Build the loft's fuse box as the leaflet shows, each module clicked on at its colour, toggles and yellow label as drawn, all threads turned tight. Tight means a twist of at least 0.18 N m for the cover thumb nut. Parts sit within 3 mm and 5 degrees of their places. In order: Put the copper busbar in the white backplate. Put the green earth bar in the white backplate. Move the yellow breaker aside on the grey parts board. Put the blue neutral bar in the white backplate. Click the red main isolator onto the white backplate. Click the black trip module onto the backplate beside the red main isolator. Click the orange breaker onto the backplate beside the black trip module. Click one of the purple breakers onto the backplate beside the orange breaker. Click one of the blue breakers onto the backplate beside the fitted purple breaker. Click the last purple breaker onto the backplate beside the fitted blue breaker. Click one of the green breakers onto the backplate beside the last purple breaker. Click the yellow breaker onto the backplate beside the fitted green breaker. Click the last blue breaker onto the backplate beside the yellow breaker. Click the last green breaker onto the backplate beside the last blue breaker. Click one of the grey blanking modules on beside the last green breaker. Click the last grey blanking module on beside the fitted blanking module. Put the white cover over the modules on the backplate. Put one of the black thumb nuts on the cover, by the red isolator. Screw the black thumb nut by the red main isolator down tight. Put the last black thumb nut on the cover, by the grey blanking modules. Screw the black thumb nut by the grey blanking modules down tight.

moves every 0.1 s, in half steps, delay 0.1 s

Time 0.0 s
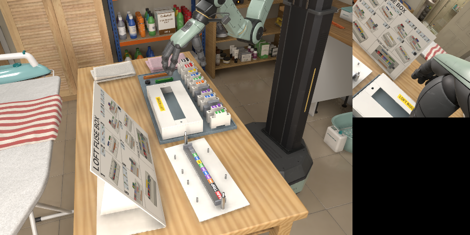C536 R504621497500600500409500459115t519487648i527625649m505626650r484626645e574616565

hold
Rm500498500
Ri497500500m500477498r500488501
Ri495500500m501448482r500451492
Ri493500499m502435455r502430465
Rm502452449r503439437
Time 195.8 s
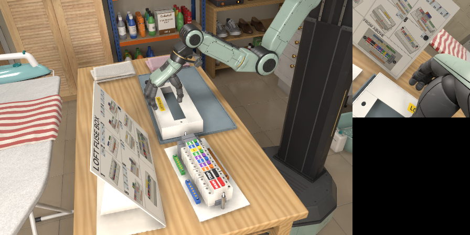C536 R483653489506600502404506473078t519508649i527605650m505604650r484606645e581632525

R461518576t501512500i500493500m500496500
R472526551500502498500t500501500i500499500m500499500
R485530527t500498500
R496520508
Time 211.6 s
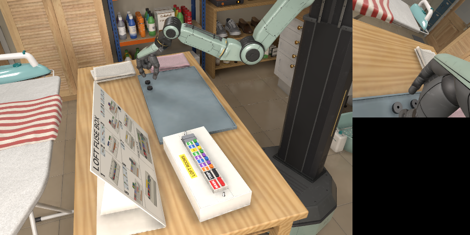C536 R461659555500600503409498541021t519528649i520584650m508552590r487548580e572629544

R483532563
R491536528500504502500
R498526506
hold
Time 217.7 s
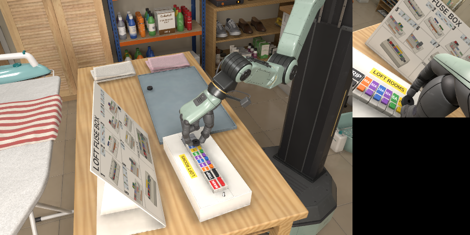C536 R510653428496600501405496470009t519536649i521575650m508554576r487551567e593631502

R538500402498484500500
R538498402498482500500
R538498402498482500500
R538498402498484500500t503513497r500501500
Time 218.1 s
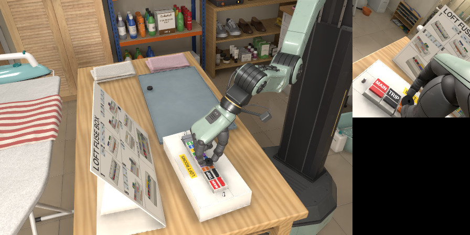C536 R519653406496600500409496458009t519536649i521575650m508554576r487551567e593625491

R536500406498484500500
R529500425498488500500
R520498447498492500500
R509498474498494500500
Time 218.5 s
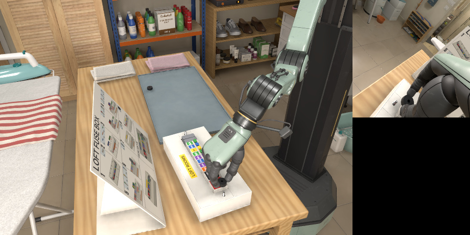C536 R526654387496600500414496449009t521536649i521575650m508554576r487552567e593617480

hold
hold
Rt501513496
hold
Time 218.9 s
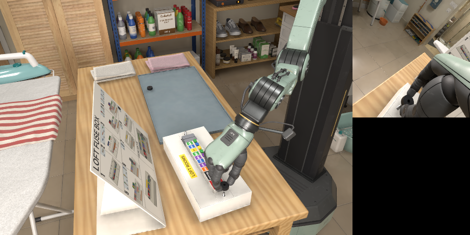C536 R526653385496600499415496448009t521536649i521575650m508554576r487552567e593616479

R500508500
R500514502498502498500
R500516502
R498514502500500500500
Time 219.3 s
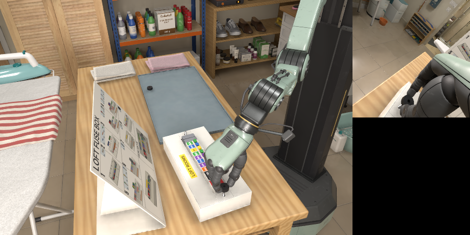C536 R526655385497600498414496448009t520537649i521575650m508554576r487552567e593616479

R500514500
R500512500
R500512500
R500510500t500512497
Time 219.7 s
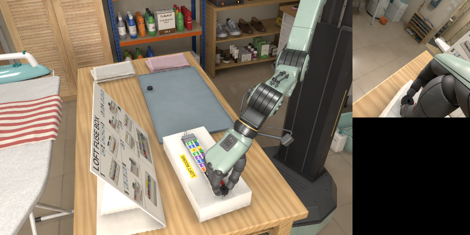C536 R526658385496600498415496448009t520537649i521575650m509554576r487552567e593616480

R500510500
R500508500500502500500
R500506502500516500500
R500500502498530500500
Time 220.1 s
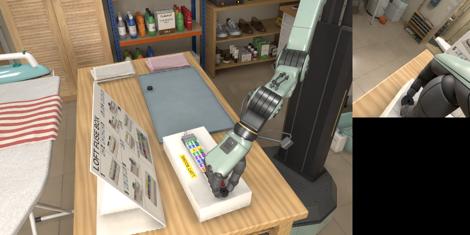C536 R526660385496600498414496448009t520536649i521575650m508554576r487552567e594617480

R500500502498536500500
R498500502500536500500
R500500502500536500500
R500500502500534500500
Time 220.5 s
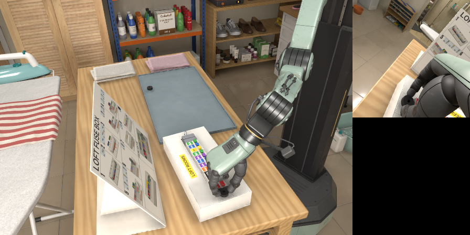C536 R526660385496600498403496474009t519536649i521575650m508554576r487552567e595614476

R500500502500522500500
hold
hold
hold
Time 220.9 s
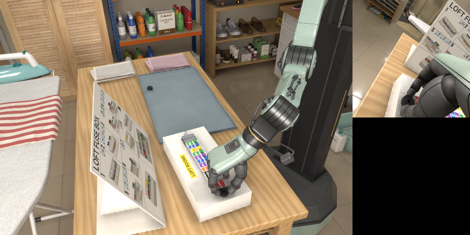C536 R526660385496600498401496488009t519536649i521575650m508554576r487552567e595610472

Rt501507498i501494498
Rt499500500i500500501
Rt500499500i500501500
hold
Rt500499500i500500499
Rt500499500i500501500
Rt500498500i500502500
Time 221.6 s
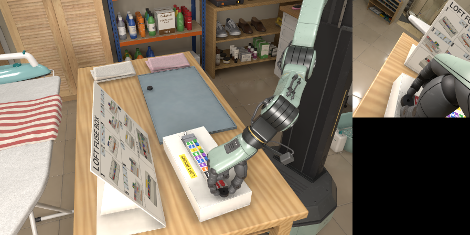C536 R526661386496600498401496488013t519534649i521578650m508554576r487552567e595610472

Rt500498500
Rm500500501r500500501
Ri499501500m500499506r500498505
R500500498500494500500m500498509r500497508
R502500496500482500500m500498509r500497508
R502502496500472500500m500498505r500499507
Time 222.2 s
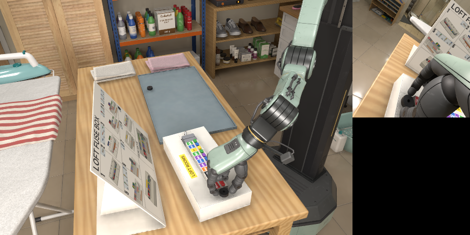C536 R526661385496600498401496484014t519532649i520580650m509552582r487549574e595610472

R502502498502470500500m499499504
R504500490502478500500m499500503r500500503
R507498478500490500500
R519500479m500501502
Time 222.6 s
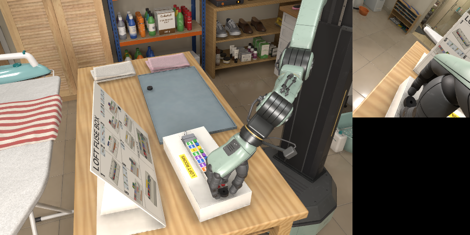C536 R527661383496600499406496466014t519532649i520580650m508551588r487548579e595613475

R536498494m500501502
R529502511
R499502520m500501501
R479504525
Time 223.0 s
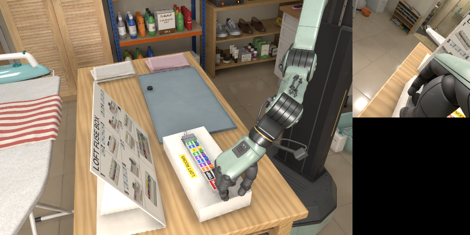C536 R532661383496600498406496466014t519532649i520580650m508552589r487548580e598614475

R477504531
R471504531
R461502516
R468498491i499494499
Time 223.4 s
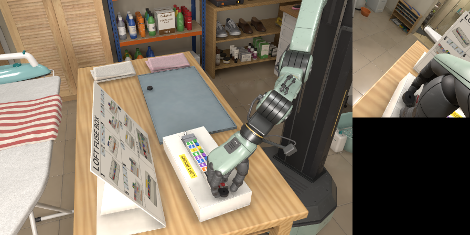C536 R527662387496600499406496465016t519532649i520582651m508552590r487548580e596617478

R493500470i500498500
R504500464t501503500i500499500
R500496462t503506499
R513494479t503508499
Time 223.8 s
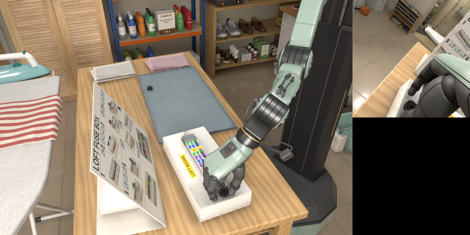C536 R525661381497600499406497466020t518527650i520579650m508552590r487548580e593611474

R546496508
R551502526t500502500
R517502525t500499500
R487504525t499498500
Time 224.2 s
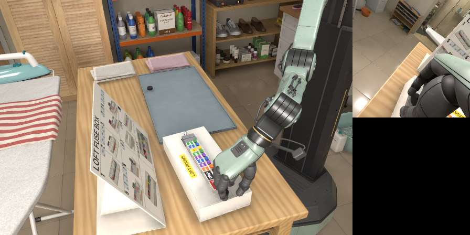C536 R532661383496600498406496466013t520534649i520580651m508552590r487548580e597614475

R477506531
R471504531
R461502518
R468498491i499494498
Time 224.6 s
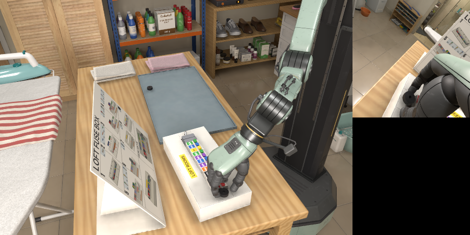C536 R527661387496600499406496465016t519533649i520582651m508552590r487548580e596617478

R491500470i500498499
R502500464i500500499
R500496462t504506500i500501501
R513494479t504508499
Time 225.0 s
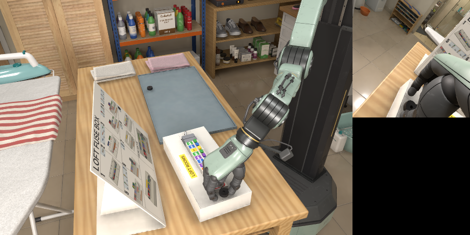C536 R525661381497600499406497466020t517527649i520579649m508552590r487548580e593611474

R548496506t503508499
R551502526t500502500
R515502527t499499500
R485504525t499498500
